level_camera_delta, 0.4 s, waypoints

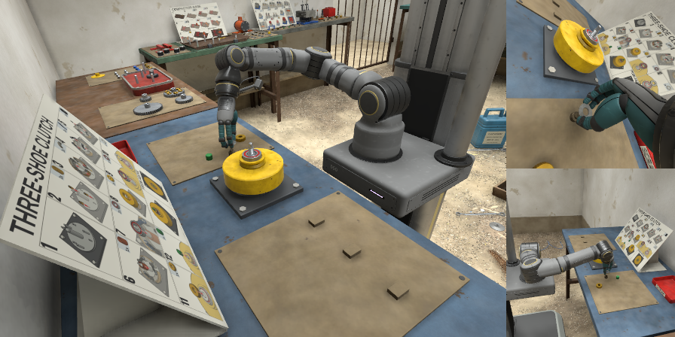R -90 361 707, 0 100 0, -25 0 -97, 24, tips 13 20 104, 20 56 105, 5 57 105. Base. Camera 405, -4 54 84, 100 8 0

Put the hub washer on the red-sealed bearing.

R529428429500500500486t501508498i499496499m500496499 B500500500
